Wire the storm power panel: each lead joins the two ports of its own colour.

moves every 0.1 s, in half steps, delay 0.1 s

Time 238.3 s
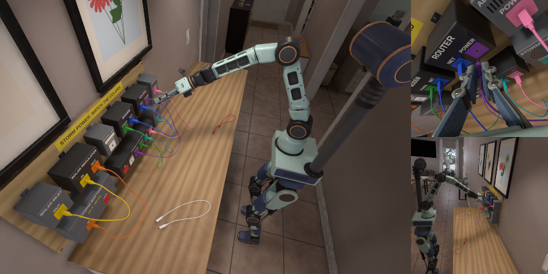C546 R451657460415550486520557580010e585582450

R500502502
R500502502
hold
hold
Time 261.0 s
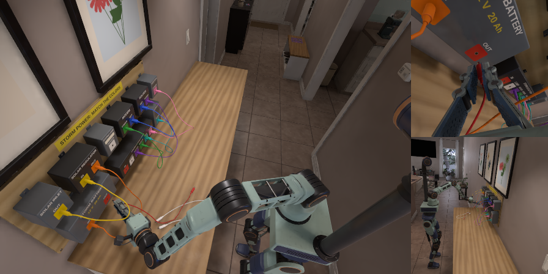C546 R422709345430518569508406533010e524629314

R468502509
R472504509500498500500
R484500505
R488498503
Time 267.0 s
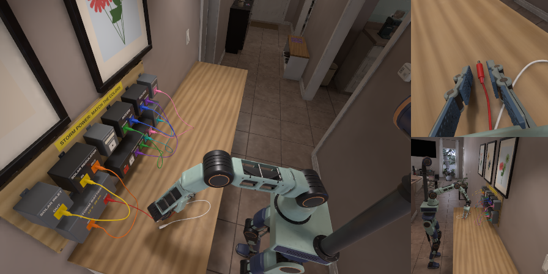C546 R495745384544561566583500445030e517632341

hold
R500502500
R500504500
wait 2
R500504500500500500471
hold
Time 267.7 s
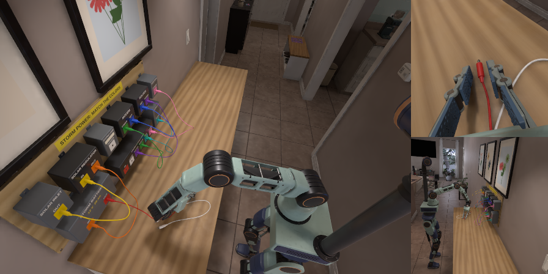C546 R495745384543562566583500445029e517632341

hold
hold
hold
hold
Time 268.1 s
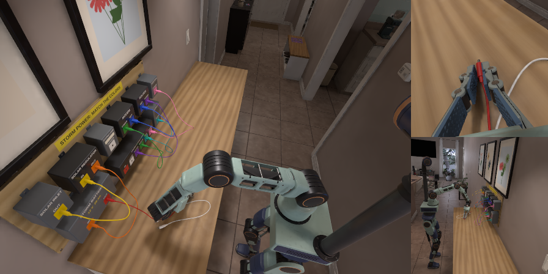C546 R495745385543562566583501445011e517633341

hold
hold
R496488496
R488460493
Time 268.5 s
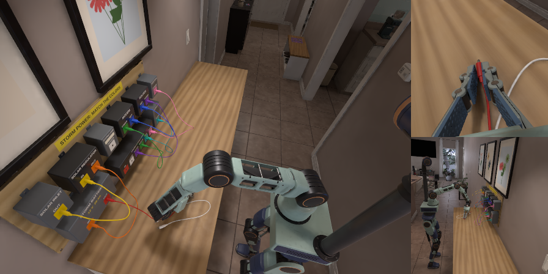C546 R495745384543562566583500445010e517632341

R478444491500492498500
R470448493502478494500
R464460496504464492500
R462470500504454492500
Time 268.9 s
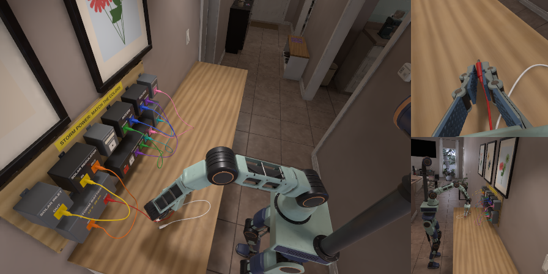C546 R491736383539561569588499452010e519627340

R460474502504450490500
R460476502504448490500
R458476500504446490500
R458474502504448490500
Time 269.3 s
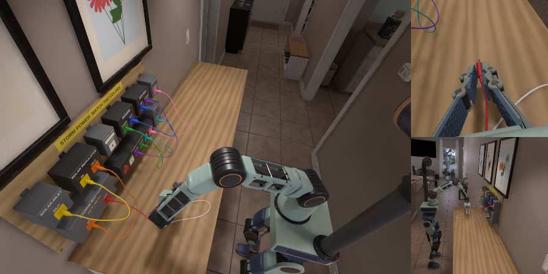C546 R481729383512557582599492492010e524618333

R458474502504448490500
R458476502504448492500
R458474498504446490500
R456474498506448490500
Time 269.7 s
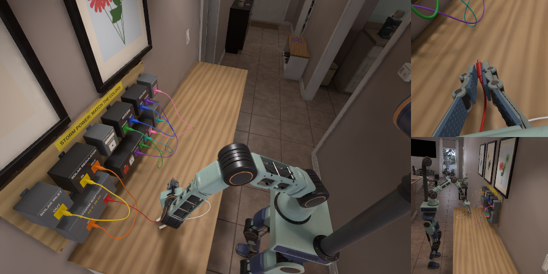C546 R471723383482554582594484532010e530610331

R454472500506450490500
R450470500507448488500
R448468500509448486500
R446468498509448486500
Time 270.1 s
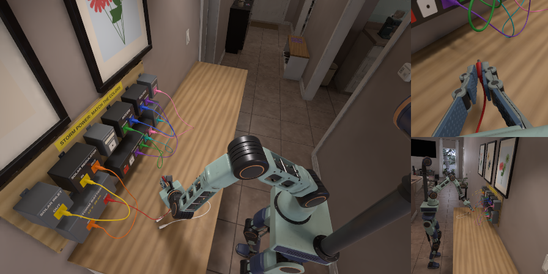C546 R461717383456553572572473564010e535603333

R448468498509450488500
R448466498509448488500
R446470500509452488500
R440474505508460490500
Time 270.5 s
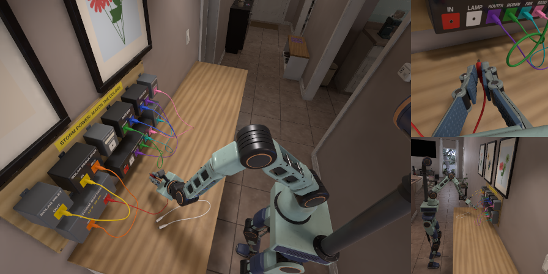C546 R450710383437554555540462583010e539597339

R430482509506470492500
R425490515502484496500
R437496513
R470500507
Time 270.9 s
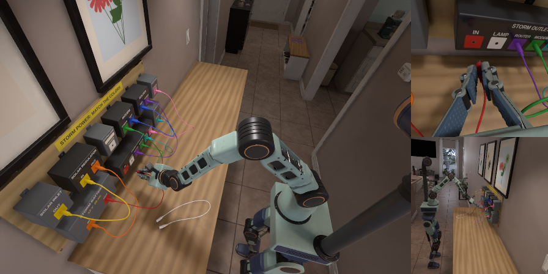C546 R436707385430556545522457588010e537599342

hold
hold
R500500500
hold
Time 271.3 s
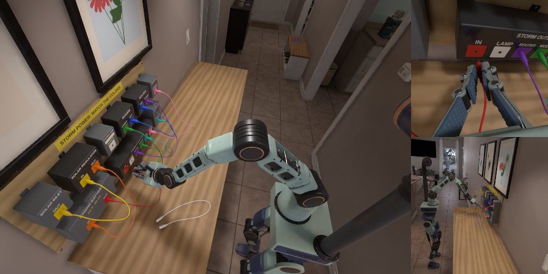C546 R432707386430556545522457588010e536601343

hold
hold
hold
R486504505500498500500
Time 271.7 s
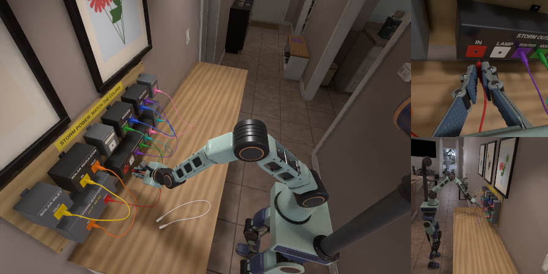C546 R432707386430556545522458588010e536601343

R472506507
R474506505500498500500
R484500503
R488498503
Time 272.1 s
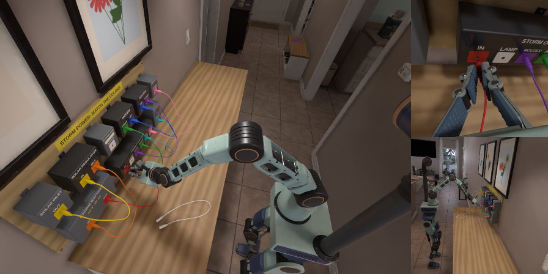C546 R427708387430556544521457588010e533604343

R488500503
R486500501
R484500503
R482500505
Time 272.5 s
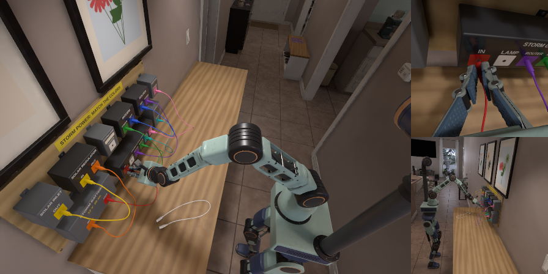C546 R426708387430556544521458588010e532604343

R480500505
R476500505e492512494
R474500505
R480500505
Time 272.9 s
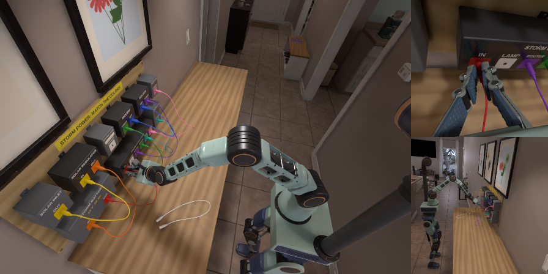C546 R424708388430557544521458588010e531606341

hold
hold
R488500503
R496500500502498502519
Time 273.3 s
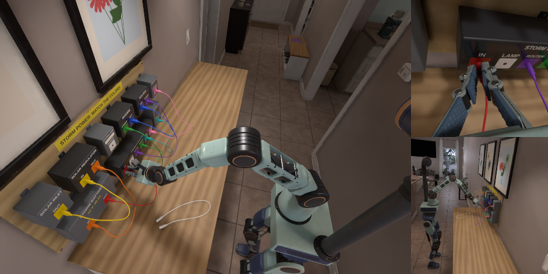C546 R424708388430557544521458588010e531606341

R498500500
hold
hold
R504498498
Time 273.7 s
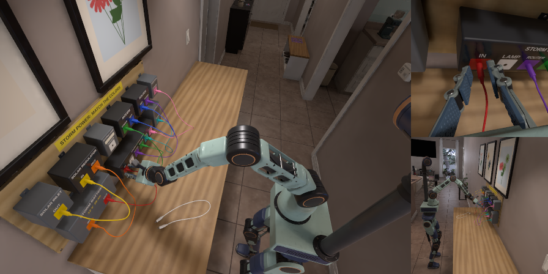C546 R424708388430556544521457588030e532606342

R523488487
R549476476
R575472467500498500500
R588476464502494496500
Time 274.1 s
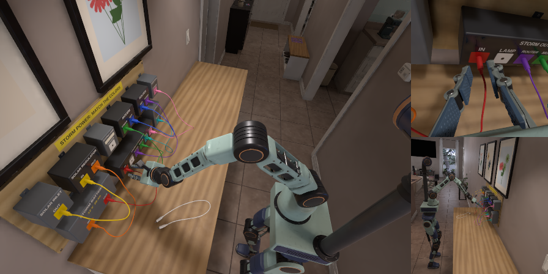C546 R434703383429556543520457588030e539598342

R580480464505484486500
R564482463511470473500
R548484464516458465500
R538486464520450459500
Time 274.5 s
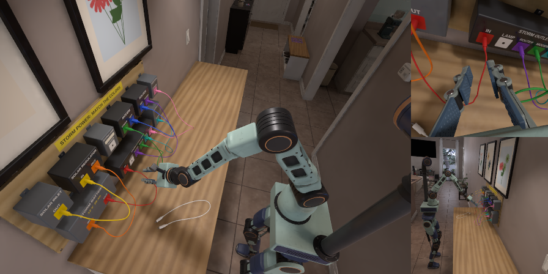C546 R449699375431564533493449586030e552587341

R532486464520448457500
R530486463518448459500
R530494465512452463500
R529504471505458468500e508494502
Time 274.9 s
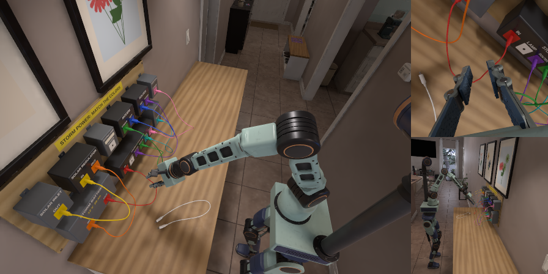C546 R456697366443580517447448567030e558584331

R525516475497462474500e500494538
R521524477487466481500e492498552
R517532477477472487500
R513540477470478491500
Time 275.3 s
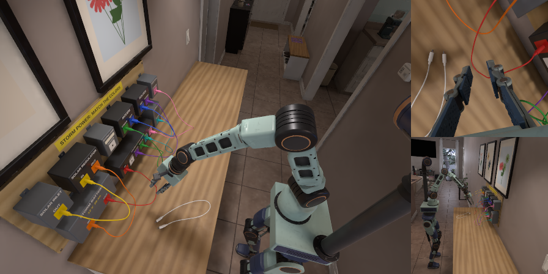C546 R461702361454589497424462553030e557584341

R511552479460482496500
R509560482452488500500
R505562486446494502500
R503566486444496503500
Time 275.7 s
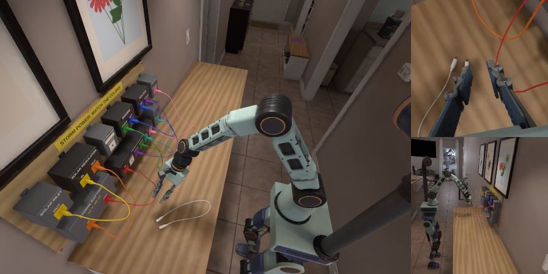C546 R463712357457584468418478554030e551588355

R503568484444496505500
R501568484448496504500
R495570482466498504500
R491568480482500501500e461570530
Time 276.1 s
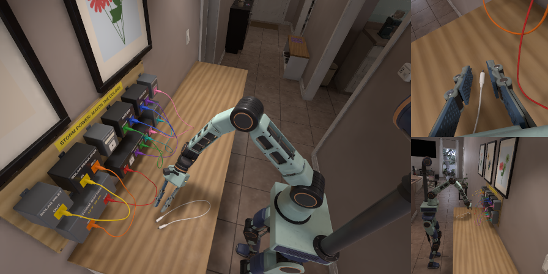C546 R463728353456563436417498555030e537610380

R495544484
hold
hold
hold
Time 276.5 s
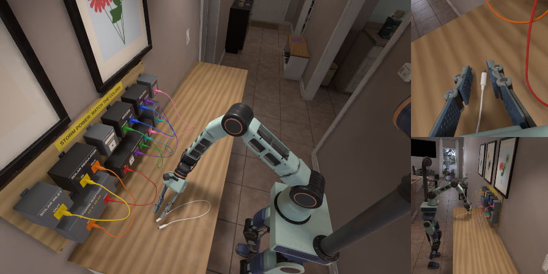C546 R462733351456561434417500555030e534615381

R500504496500520500500
R500506492500536500500
R506512494500536500500
R504522496500530500500
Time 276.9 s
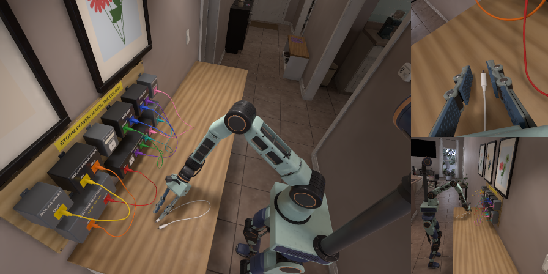C546 R462735350444561444430500571030e537613382

R504538498500518498500
R502546500
R500540500
R500528500
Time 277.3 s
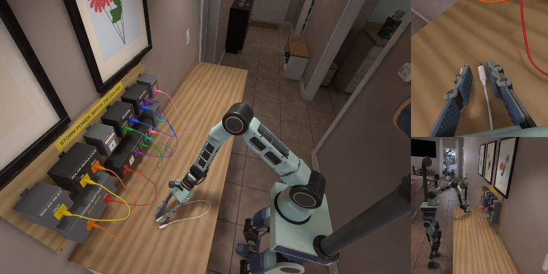C546 R462743350440562449435501576030e535617384

R502514500
R500504500
hold
R500506500502500500500
hold
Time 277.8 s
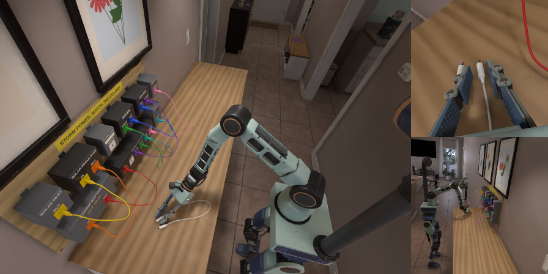C546 R462745350440561449435500576030e533620384

hold
R500506500500500498470
hold
hold
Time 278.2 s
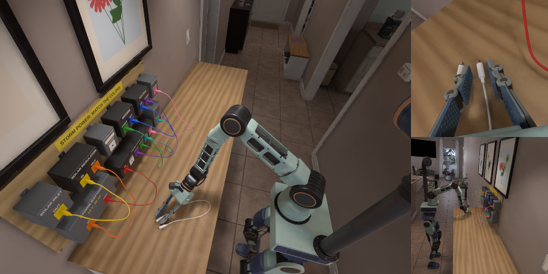C546 R463745350440561448435501576025e533620384

R500504500502500500500
hold
hold
hold
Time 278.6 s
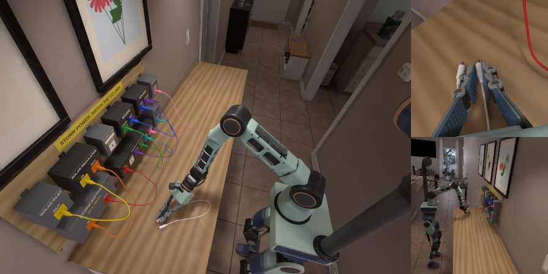C546 R463745350440561449435500576011e533620384

hold
R500498502
R498472502
R496442504504500500500
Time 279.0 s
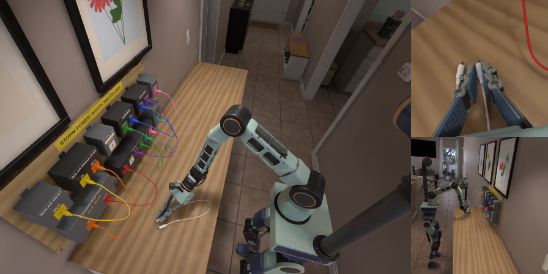C546 R462743350440562449435500576010e534618384

R493426514518500499500
R485422527532498497500
R480422539542498496500
R476422547550498496500
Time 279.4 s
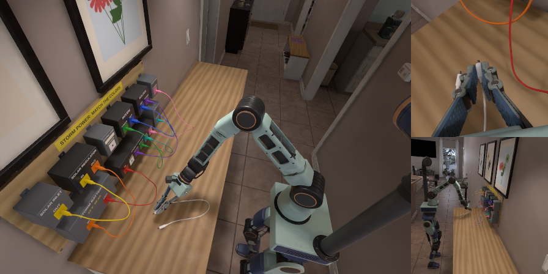C546 R460726356442572463435485574010e543600373

R476424549552498496500
R474424549552498498500
R472426545546502500500
R476432539540508502500
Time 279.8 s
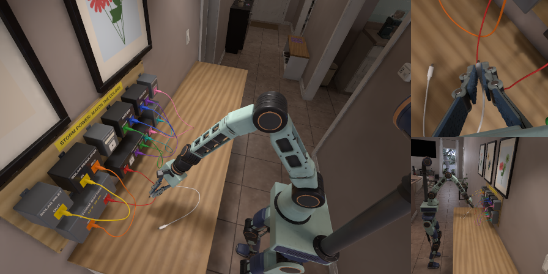C546 R455710366443582492433460563010e551588356

R476438535532514507500
R479448531524518509500
R483458529517524511500
R485464523509528516500
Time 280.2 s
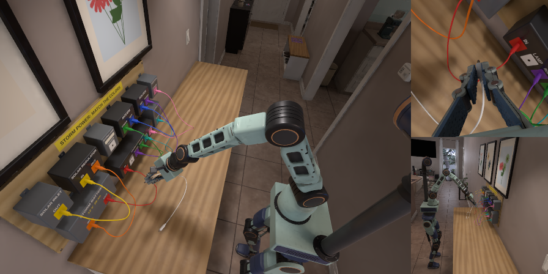C546 R450698373439578515445445563010e554585341

R487474517499534520500
R489480515491538524500
R491486512487538527500
R490486510485538529500
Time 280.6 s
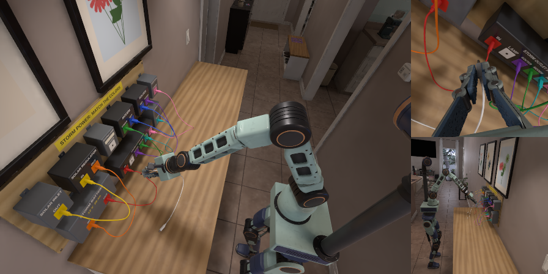C546 R448693377433568530475441577010e556584345

R488486509485538529500
R488492511485538529500
R487504519487532525500
R485512527489526519500
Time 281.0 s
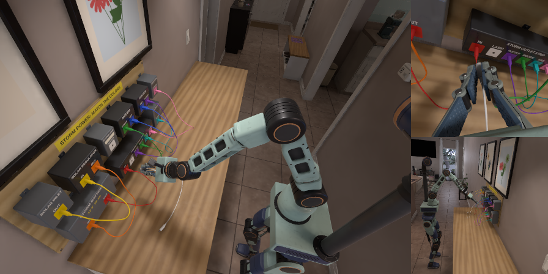C546 R445691380430557543509448585010e552587347

R482522535493518512500
R478532541496512510500
R476542549498506506500
R474548553
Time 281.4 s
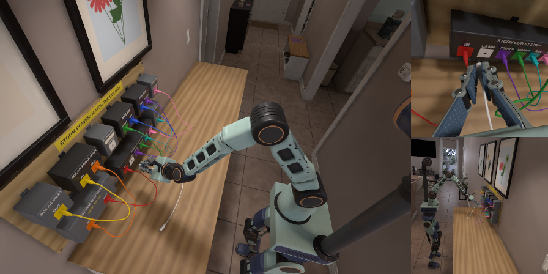C546 R441697387430554547522453585010e547591350

R474548555
R476546551
R485530533
hold
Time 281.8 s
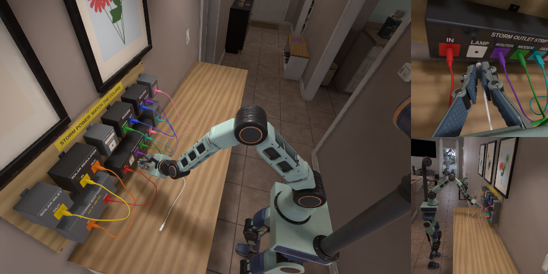C546 R435707399430554548522453585010e537601358

hold
hold
hold
hold
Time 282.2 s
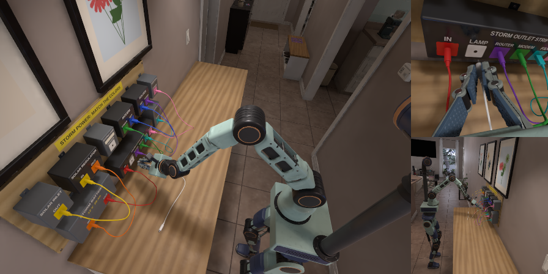C546 R435707399430554548522453585010e537601358

R484502503
R470504505e484516491
R472506505
R484500503
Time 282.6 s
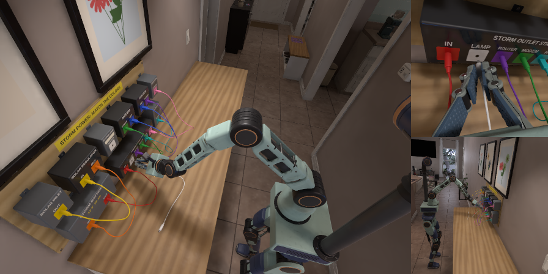C546 R431708400431554548522453585010e535603357

R490498502
R488500505
R486500505
R486498503
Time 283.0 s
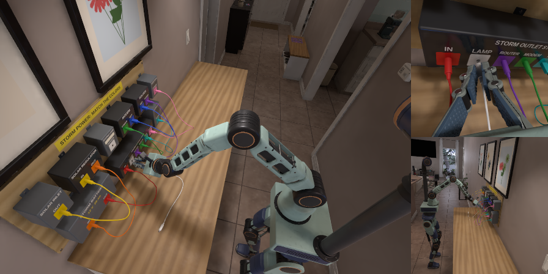C546 R429708400431554547522453586010e534604357

R480498505
R480498505
R476500507
R472500507
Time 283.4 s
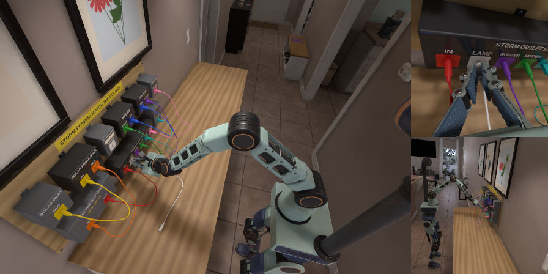C546 R428708401431555548522453586010e533605356

hold
hold
hold
R488500503
R496500500500498502520
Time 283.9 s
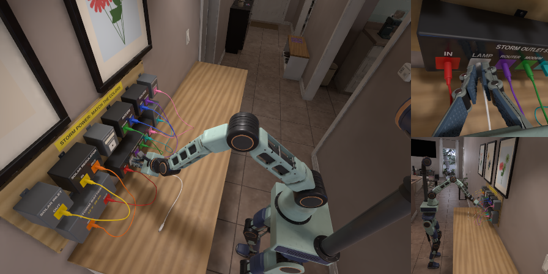C546 R427708401431555548522453585010e533605356

R498500500500498502500
hold
hold
hold
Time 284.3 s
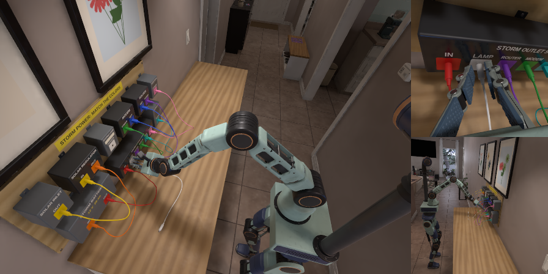C546 R427708401431554547522453586031e533605357

hold
R504498498
R521486485
R541472470
